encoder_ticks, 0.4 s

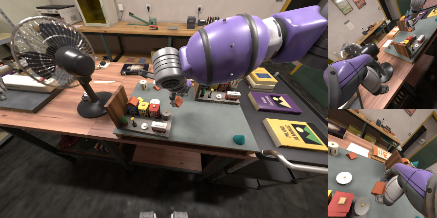R joints 126 22 -109 115 67 -94 125, 470 -55 146, 1 -1 -100, 85 -53 2, 34, tips 16 21 124, 24 70 126, 7 70 125, -10 43 56. L joints 117 106 -70 112 112 -80 -20, 331 430 283, 0 0 -100, -87 49 0, 29, tips 15 -24 124, 24 -68 125, 6 -70 125, -10 -40 66. Torso joints 479. Base. Head 0 49. Camera 140 0 467, 66 0 -75, 0 -100 0
3484,2300,804,3357,2809,984,3472,34,16,21,124,24,70,126,7,70,125,-10,43,56,3379,3255,1249,3324,3317,1133,1824,29,15,-24,124,24,-68,125,6,-70,125,-10,-40,66,479,0,0,2048,2047,2601

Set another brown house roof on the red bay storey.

3481,2214,845,3334,2788,1033,3370,19,20,58,110,22,51,120,6,51,118,-10,43,56,3380,3256,1249,3324,3317,1133,1824,29,15,-24,124,24,-69,125,6,-70,125,-10,-40,66,479,0,0,2048,2046,2601
